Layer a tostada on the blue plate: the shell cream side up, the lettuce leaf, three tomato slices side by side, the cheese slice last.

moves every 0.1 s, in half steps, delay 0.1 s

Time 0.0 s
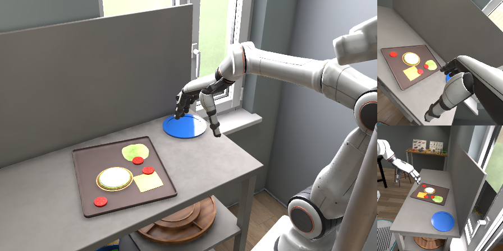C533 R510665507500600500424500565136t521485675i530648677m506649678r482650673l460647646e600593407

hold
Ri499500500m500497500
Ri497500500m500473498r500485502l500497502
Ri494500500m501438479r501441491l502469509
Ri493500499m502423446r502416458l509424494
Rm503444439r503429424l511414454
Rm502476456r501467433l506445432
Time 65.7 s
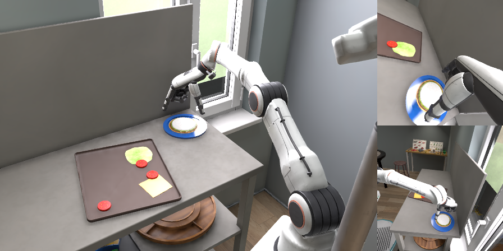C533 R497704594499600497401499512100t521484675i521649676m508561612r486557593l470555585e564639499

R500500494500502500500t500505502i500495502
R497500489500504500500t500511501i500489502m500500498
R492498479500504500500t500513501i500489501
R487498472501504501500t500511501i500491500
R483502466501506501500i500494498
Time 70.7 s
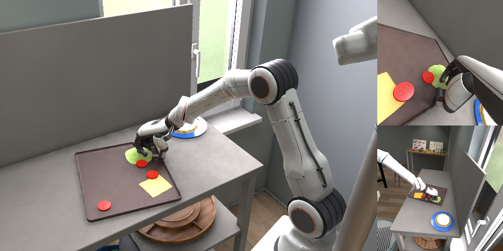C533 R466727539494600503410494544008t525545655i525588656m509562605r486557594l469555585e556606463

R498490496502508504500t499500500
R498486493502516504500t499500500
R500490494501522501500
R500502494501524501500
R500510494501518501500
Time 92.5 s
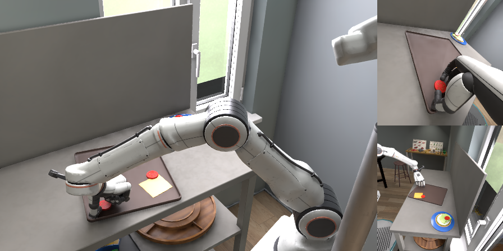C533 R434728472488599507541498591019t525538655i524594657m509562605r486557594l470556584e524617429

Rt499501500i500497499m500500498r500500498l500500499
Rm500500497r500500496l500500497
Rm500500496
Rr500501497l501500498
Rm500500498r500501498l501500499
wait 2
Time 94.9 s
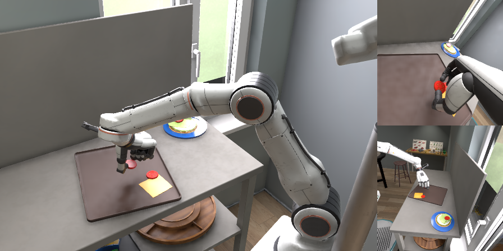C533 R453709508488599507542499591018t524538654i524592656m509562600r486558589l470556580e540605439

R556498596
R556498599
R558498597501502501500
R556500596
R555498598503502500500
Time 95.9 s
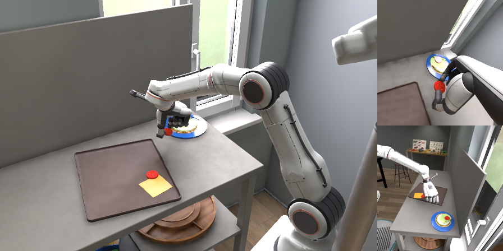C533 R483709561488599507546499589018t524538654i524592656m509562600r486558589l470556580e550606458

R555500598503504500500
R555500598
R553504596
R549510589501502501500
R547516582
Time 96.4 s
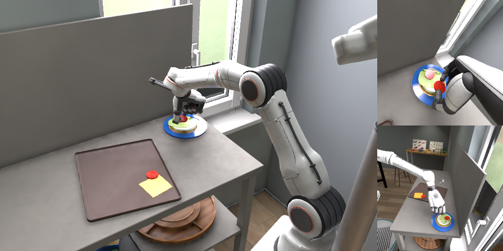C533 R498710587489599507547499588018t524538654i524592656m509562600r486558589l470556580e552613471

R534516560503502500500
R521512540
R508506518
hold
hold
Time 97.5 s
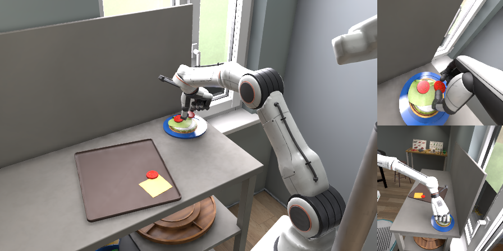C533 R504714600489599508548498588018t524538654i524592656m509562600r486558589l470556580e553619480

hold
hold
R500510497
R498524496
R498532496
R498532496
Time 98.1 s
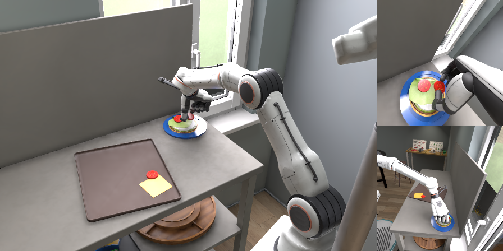C533 R504717599489599508548498587018t524538654i524592656m509562600r486558589l470556580e552620480

R501526496
R500516497
R501504499
hold
hold
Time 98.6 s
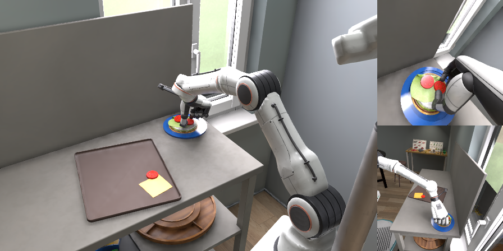C533 R503723599489599508548498588018t524538654i524592656m509562600r486558589l470556580e551622481

hold
Ri500499500
Rt500499500i500503500m500500502r500500502l500500502
Rt500496500i499507500m499500505r500500503
Rt500495500i499507500l500500502
Ri499505500r500500503l500500503
Rm500500501
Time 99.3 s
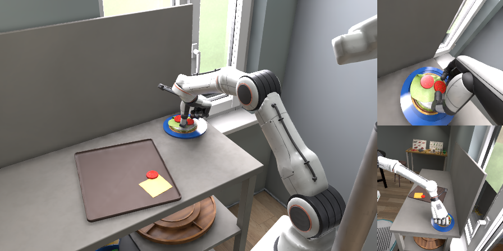C533 R504723599489599508548498588025t523534654i523599656m508562605r486558592l469556582e551622481

Rr500499502l501500502
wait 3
R500484494
R498470487
R494452473
R489448455
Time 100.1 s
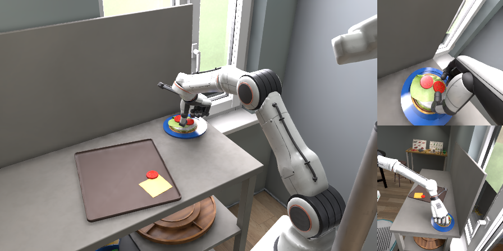C533 R503720598489599509548498587027t524532654i523600656m509562605r486557594l470556585e552620480

R485452430500496500500
R481466410500490497500
R478478399500484497500
R476492398498480496500
R477500396498478496500
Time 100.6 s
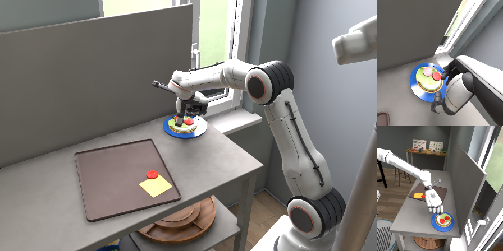C533 R499709578489599509542496591027t524532654i523600656m509562605r486557594l470556585e555607465

R476500398500478494500
R476500398500476494500
R475500397498476496500
R479500398498476496500
R477500396498474496500
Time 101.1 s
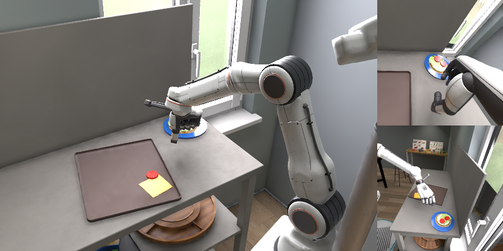C533 R492709551492599508522494597027t524532654i523600656m509562605r486557594l470556585e561598450

R476500398498472496500
R475500397498472496500
R478500399498474496500
R477500396498474496500
R477506396498474496500
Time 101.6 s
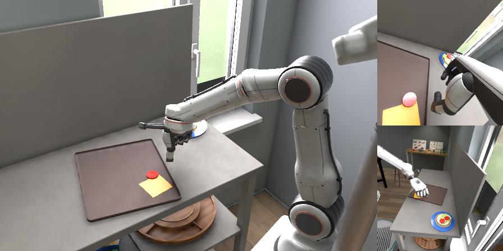C533 R485709523494600508497492600027t524532654i523600656m509562605r486557594l470556585e568593437

R476512401498476496500
R478522408498478496500
R481526416498480496500
R487524437497482497500
R491518459499484499500
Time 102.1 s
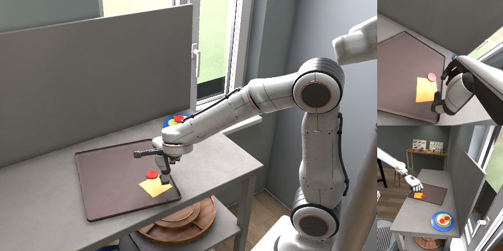C533 R480713497497600509476491597027t524532654i523600656m509562605r486557594l470556585e572592430

R496510480499490499500
hold
hold
hold
hold
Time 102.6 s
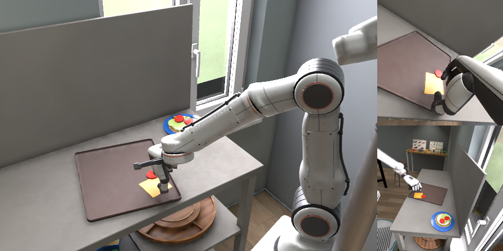C533 R478716491498600508469492595027t524532654i523600656m509562605r486557594l470556585e572592429

hold
R501500501
R503500503
hold
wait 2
R501504501500498500500t501508500i501494500
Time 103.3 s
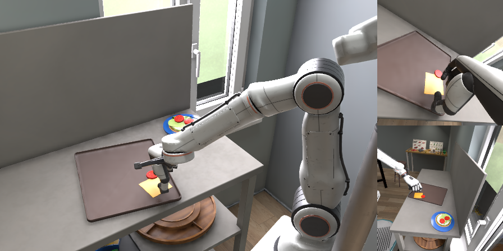C533 R478716491497600508469492595027t524532654i523600656m509562605r486557594l470556585e572592429

R503512503t501513500i502489500
R507522504497496500500t500506500i500496500
R507528504t500503499i500498499m500500499r500500498l500500499
R507532504500496500500t500496500i500498500m500500501r499500500l500499500
R506532503500496500500t500500501i500495500
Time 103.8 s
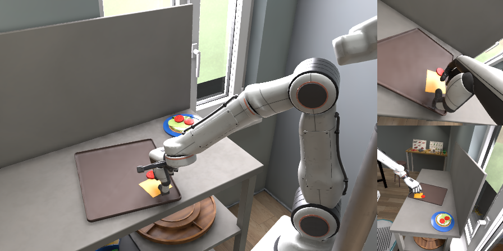C533 R479722492497600506466493594015t524542654i524594656m509562605r486557593l470556584e570592431

R504528501t500502501m500500501r500500501
R501520501500498500500t500505500i500497500
R501512501t501504498i501496498m500501499r500501499l500501499
R503508500500498500500t501508496i502491496m500500496r500500496l501501496
R503506500t500498500i500499500m500501500r500501500l501500500
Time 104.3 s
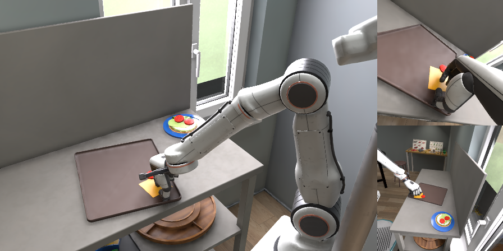C533 R479728493498600506464493593009t525545654i525588656m509562605r486557593l469555584e566593433

R503506500t500501500i500498500m500500499r500500499l501500500
Rt499498502i499504502m500500503r500500502l500500502
Ri499503502
Rt499497503i499504502
hold
Ri499503502
R503498500t499496503
R503492500
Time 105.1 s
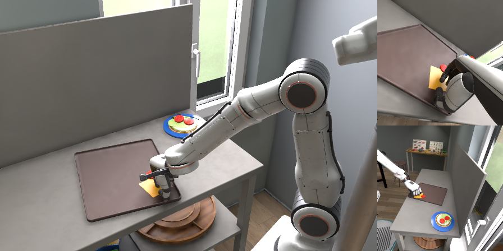C533 R479728493498600506463493593006t524547654i525588656m509561606r486557593l470556584e566593433

R507494498499496501500
R508496497499494501500t500497501i500499499
R505502497500496500500t500500499
R501506499t500501498
R503508500t501502499
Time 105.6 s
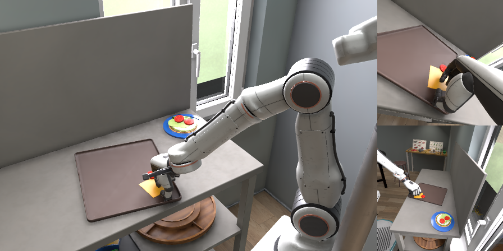C533 R480728492497600506461494592010t524543656i525589657m509561606r486557593l470556584e568593432

R503510500500500500500t501501499
hold
hold
Rt500504501i500496501
hold
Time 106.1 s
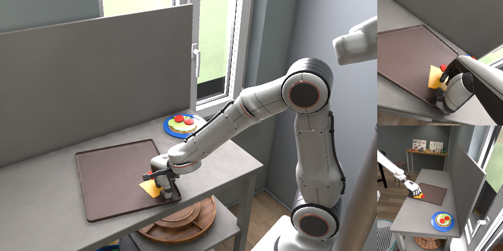C533 R480728492497600505460494592008t524546654i525588656m509561606r486557593l470556584e567593433

Ri500500501
Rt500503500i500502500
Rt500503500
hold
Rt500503500
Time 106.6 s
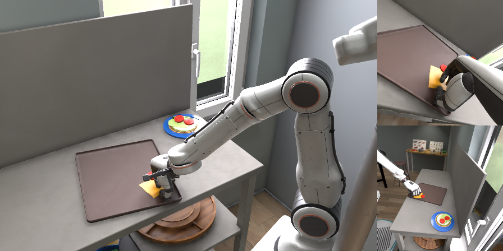C533 R480728492497600506460494592003t524550654i525588656m509561606r486557593l470556584e567593432

hold
Rt500503500
hold
Rt500502500
Rt500502500
hold
Rt500502500
Rt500502500
Rt500502500
Rt500502500
Rt500502500
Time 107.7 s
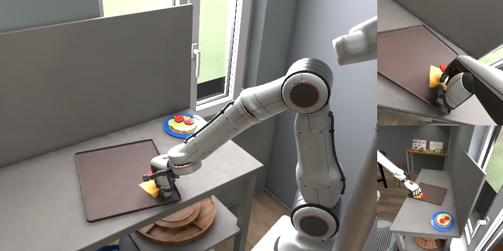C533 R480728492497600506460494592000t525557654i525588656m509562606r486557593l470556584e567593432

Rt500503500
hold
Rt500503500
Rt500503500
hold
Rt500503500
Rt500499499i500499500
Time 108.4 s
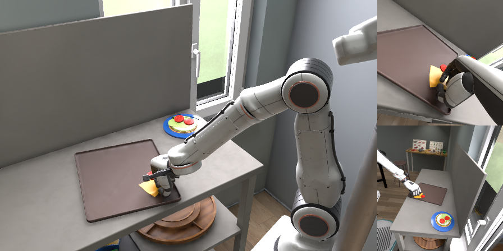C533 R480728492497600506460494592000t525562655i525588656m509562606r486557593l470556584e567593432

Rt500501498i500497499m500500497r500501498l500500498
Rt500503498i500495499m500499495r500500496l501500496
Rr500500496l501501496
Rm500500495r500500496l501501496
Rm500500495r500500496l501501496
Rr500500496
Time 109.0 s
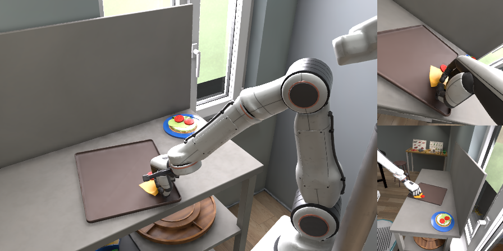C533 R480729492497600506460494592000t525562654i525586655m509561600r486557589l470557580e567593433

Rm500500496r500501496l500501497
Rm500500496r499501496l500501497
R503500500m500500496r499501496l500501497
R501494501m500501496r499501497l500501497
R500480506r500502497
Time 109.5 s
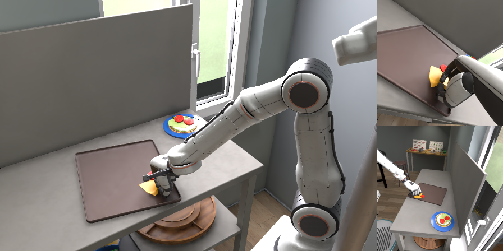C533 R480728492497600506460494592000t525562654i525585655m509561593r486558583l470558575e567593433

R496460510m500502498l500501498
R494440516m500502498r500502499
R491420525r499502499
R490414529
R489416530
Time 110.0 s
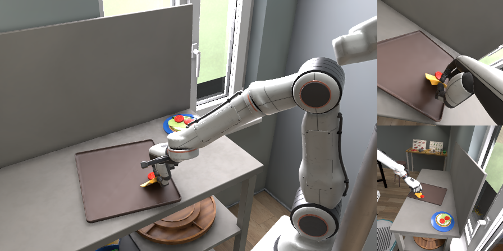C533 R479716495497600506460494592000t525562654i525585656m509564589r486560580l469559572e574592430

R489428525
R492450517
R498472511
hold
hold
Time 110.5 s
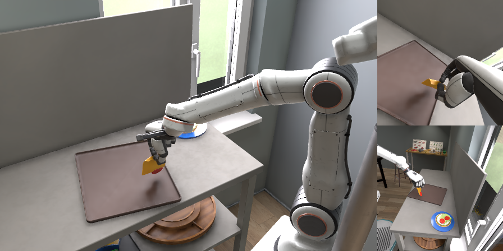C533 R476700501497600505460494592000t525562654i525585656m509564589r485561579l469559572e578591429

hold
hold
hold
hold
hold
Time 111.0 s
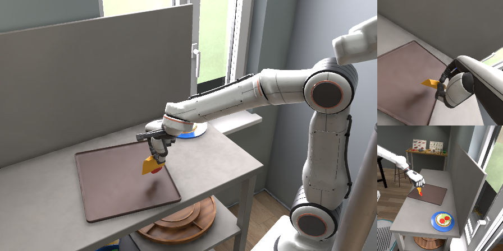C533 R476700501497600505460494592000t525562654i525585656m509564589r485561579l469559572e578591429

hold
hold
hold
hold
hold
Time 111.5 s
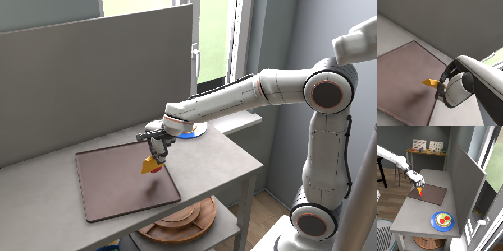C533 R476700501497600505460494592000t525562654i525585656m509564589r485561579l469559572e578591429

hold
hold
hold
hold
hold
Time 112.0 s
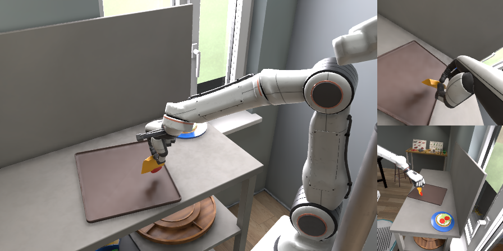C533 R476700501497600505460494592000t525562654i525585656m509564589r485561579l469559572e578591429

hold
hold
hold
hold
hold
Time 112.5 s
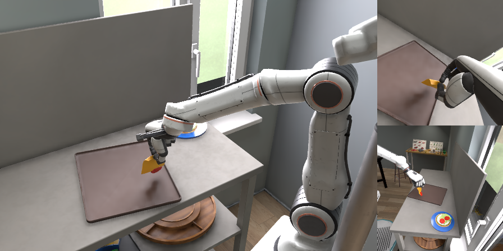C533 R476700501497600505460494592000t525562654i525585656m509564589r485561579l469559572e578591429

hold
hold
hold
hold
hold
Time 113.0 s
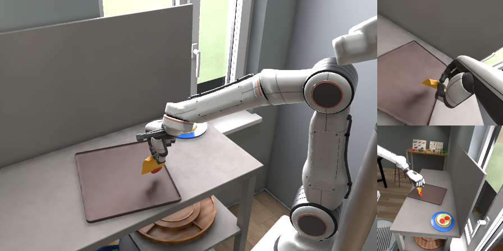C533 R476700501497600505460494592000t525562654i525585656m509564589r485561579l469559572e578591429

R502492513500508500500
R503486527500516500500
R502482545500522500500
R506482559499524501500
R507484573497526500500
